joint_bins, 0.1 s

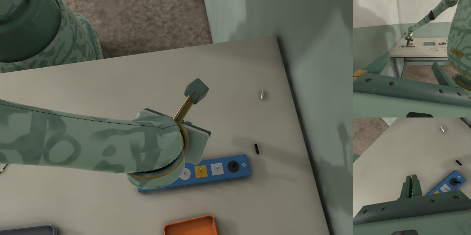R joints 9 74 -30 67 133 -63 -69, 374 -561 47, 29 36 -89, 79 -61 1, 4. L joints 10 32 -13 108 141 -90 117, 358 108 234, -7 -99 -8, -96 9 -26, 110. Torso joints 391. Camera 325 -744 658, 7 31 -95, 96 -27 -2

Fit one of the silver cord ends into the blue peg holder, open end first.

137 133 122 141 99 120 138 0 128 128 128 128 128 128 128 255 128
